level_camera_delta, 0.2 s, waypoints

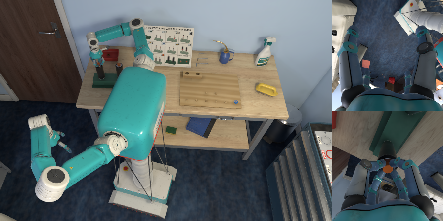R -428 1359 1314, 0 100 0, -25 0 -97, 16, tips 0 -14 122, 14 0 122, 0 15 123, -15 0 123. L -489 1160 570, -1 100 -1, 25 1 97, 126, tips 0 73 123, 73 0 123, 0 -73 123, -73 0 123. Base. Camera 1552, 2 83 56, 100 -3 0

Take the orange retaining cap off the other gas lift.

R499490500500500500485t500510495i488500494m500486493r514500493 L500500500 B500500500
